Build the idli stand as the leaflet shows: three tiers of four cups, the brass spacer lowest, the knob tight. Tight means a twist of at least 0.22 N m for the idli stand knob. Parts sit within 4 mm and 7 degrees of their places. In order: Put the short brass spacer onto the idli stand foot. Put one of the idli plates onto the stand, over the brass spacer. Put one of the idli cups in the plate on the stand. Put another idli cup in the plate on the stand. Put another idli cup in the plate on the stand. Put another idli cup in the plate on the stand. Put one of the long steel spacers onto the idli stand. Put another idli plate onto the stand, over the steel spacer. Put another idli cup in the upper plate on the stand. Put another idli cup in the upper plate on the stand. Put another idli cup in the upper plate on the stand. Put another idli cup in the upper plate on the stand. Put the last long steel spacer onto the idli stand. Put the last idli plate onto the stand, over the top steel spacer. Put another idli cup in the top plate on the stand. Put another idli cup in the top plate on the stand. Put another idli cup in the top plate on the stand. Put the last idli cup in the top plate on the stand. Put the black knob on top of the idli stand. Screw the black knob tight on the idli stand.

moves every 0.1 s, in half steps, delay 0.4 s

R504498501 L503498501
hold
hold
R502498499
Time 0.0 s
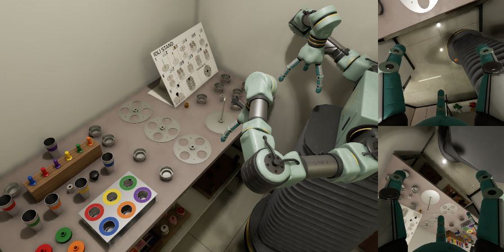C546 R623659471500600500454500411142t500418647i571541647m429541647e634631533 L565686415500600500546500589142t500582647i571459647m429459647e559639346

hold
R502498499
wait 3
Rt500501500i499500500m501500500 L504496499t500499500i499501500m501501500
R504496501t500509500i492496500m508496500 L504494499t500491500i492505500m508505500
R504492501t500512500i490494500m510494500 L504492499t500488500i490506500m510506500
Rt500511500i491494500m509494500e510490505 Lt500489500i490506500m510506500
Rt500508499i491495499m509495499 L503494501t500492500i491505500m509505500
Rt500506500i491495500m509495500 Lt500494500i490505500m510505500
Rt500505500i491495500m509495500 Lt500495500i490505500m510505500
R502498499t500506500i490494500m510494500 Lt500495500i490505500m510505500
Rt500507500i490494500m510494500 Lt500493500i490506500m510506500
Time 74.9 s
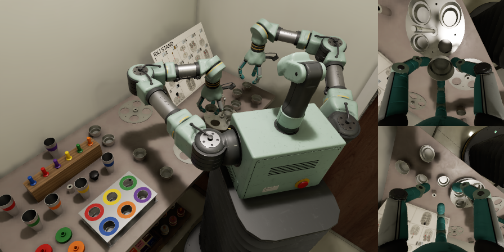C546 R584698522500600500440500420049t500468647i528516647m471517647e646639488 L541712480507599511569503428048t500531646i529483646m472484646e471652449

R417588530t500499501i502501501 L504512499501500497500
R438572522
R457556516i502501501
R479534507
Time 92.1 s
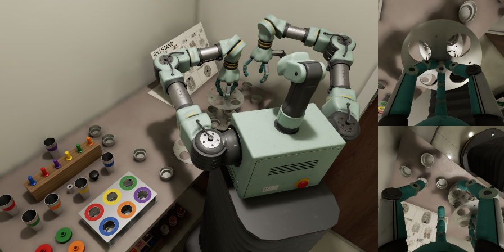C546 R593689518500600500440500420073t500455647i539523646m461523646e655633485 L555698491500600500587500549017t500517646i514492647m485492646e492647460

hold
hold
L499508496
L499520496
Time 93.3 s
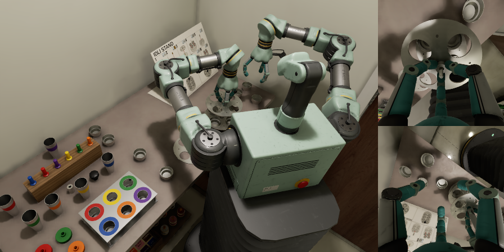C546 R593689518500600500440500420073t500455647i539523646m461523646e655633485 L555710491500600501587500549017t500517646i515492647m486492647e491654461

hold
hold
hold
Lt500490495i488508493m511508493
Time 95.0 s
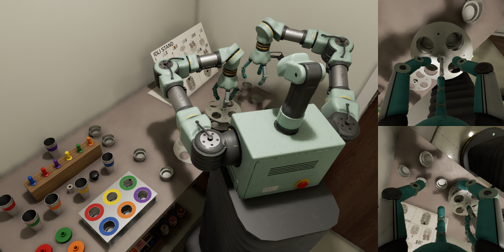C546 R590694518500600500440500420073t500455647i539523646m461523646e653638486 L555702491500600502587500549063t500541647i534481647m466481647e491648460

R458588500 L370502481497500499500
R474566499500500500500 L357510479
R489540498 L352514479e392514424
L351518477e396518418
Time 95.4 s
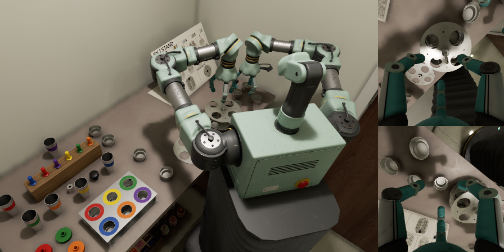C546 R581712518500600500441500420073t500455647i539523646m461523646e644649490 L548695490500600502587500549074t500545647i539478647m461478647e484644456

L351522475e403518414
L353524474e411518411
L353526474e422518413
L355530474
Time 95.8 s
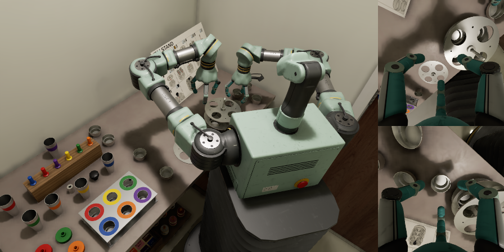C546 R576723518500600499440500420073t500455647i539523646m461523646e641655491 L525697487500600501587499549074t500545647i539478647m461478647e466646444

L354532472
L356534471
L355534469
L357534468
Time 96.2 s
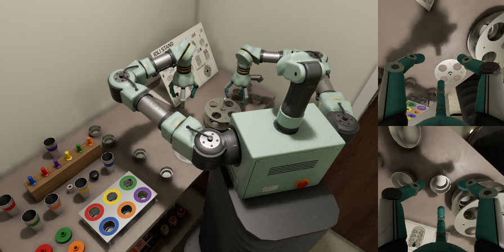C546 R576723518500600500440500420073t500455647i539523646m461523646e641655491 L501701483501600501587499549074t500545647i539478647m461478647e452649429

L357534468
L357532468
L355530469
L355528469
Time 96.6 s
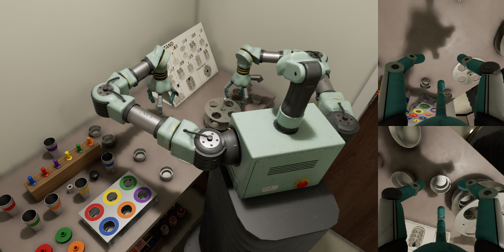C546 R576723518500600500440500420073t500455647i539523646m461523646e641655491 L478707479501600500587499549074t500545647i539478647m461478647e443651415

L355528469
L355526469
L353526470498502501500
L356524471
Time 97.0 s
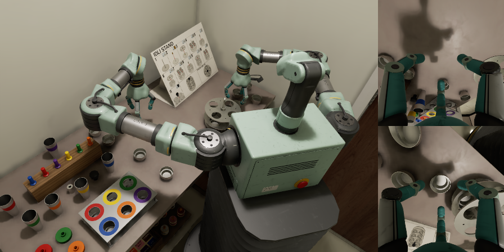C546 R576723518500600500440500420073t500455647i539523646m461523646e641655491 L455713474501600500587499549074t500545647i539478647m461478647e439654404

L361524473
L374524475
L399524479
L428522483
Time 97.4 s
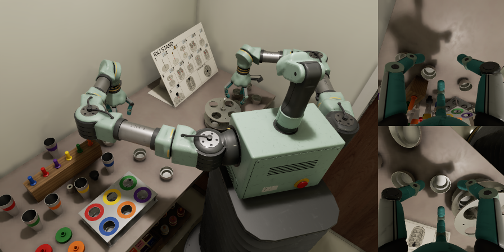C546 R576723518500600500440500420073t500455647i539523646m461523646e641655491 L431718470501600500588499548074t500545647i539478647m461478647e437655399

L461514491
L483506493
hold
hold
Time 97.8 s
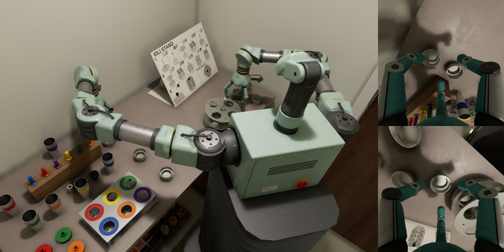C546 R576723518500600500440500420073t500455647i539523646m461523646e641655491 L411722466501600499588499548074t500545647i539478647m461478647e438657401

hold
hold
hold
L504496499
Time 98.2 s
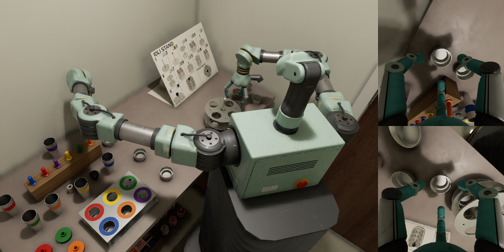C546 R576723518500600500440500420073t500455647i539523646m461523646e641655491 L407724465501600500588500548074t500545647i539478647m461478647e438658402

R504498499 L506494500
hold
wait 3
R502534499502500499500t500505500i496498500m504497500
R504566499
